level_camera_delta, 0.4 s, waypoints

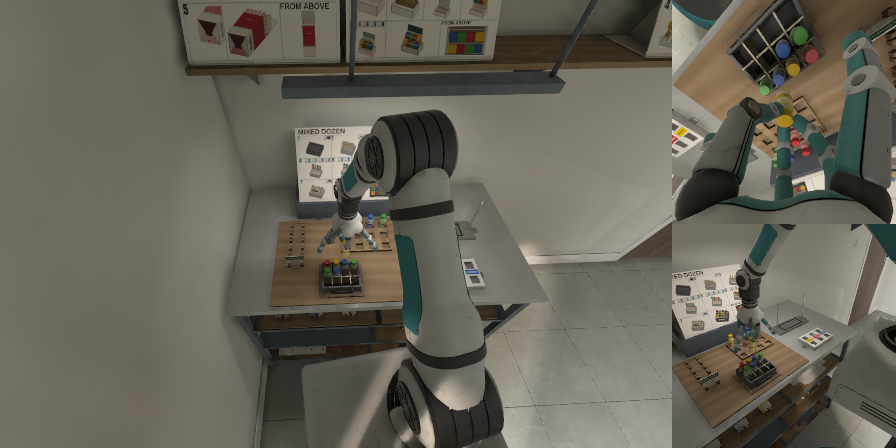R 37 785 579, 0 100 1, -5 -1 100, 17, tips 0 -14 147, 93 -30 143, 10 14 147, -10 14 147, -98 -32 141. Base. Camera 961, 0 76 64, 100 0 0

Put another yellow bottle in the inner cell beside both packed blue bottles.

R499525449499500500485t500508496i497501502m495492496r505494496l501501501
